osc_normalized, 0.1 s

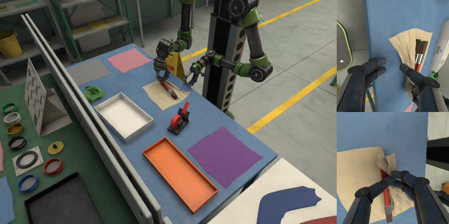R 397 -64 57, -21 2 -98, -97 8 21, 0, tips 0 -4 142, 12 5 144, -12 6 144. L 298 63 37, 61 -4 -79, 79 -6 61, 28, tips 0 23 145, 12 -22 147, -12 -22 147. Base. Camera 1062 915 944, -40 -57 -72, -80 60 -3

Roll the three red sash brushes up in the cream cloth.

[0.020, -0.002, -0.001, 0.003, 0.038, 0.000, 0.99, 0.000, 0.000, 0.000, 0.000, 0.000, 0.000, 0.000, 0.000, 0.000, 0.000, 0.000, 0.000, 0.000, 0.000, 0.000, 0.56, 0.000, 0.000, 0.000, 0.000, 0.000, 0.000, 0.000, 0.000, 0.000, 0.000, 0.000, 0.000]
